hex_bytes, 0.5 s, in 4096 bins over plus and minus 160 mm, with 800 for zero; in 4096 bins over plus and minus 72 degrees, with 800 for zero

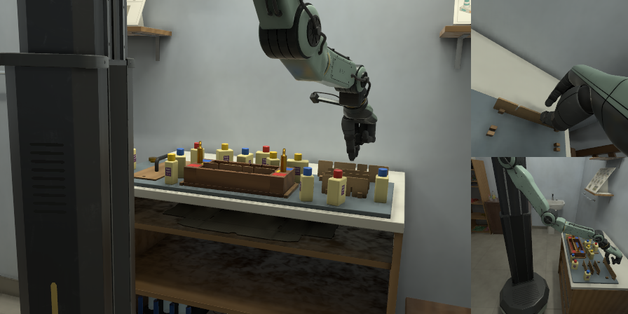R 348 233 1317, 6 99 10, 52 -12 85, 4, tips 19 39 149, 21 73 150, 8 52 90, -13 48 80. Base. Camera 327, 1 19 98, 100 -3 0

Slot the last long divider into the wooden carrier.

7FE7CE982800800800F7F800800800800800800800800800800800800800800800
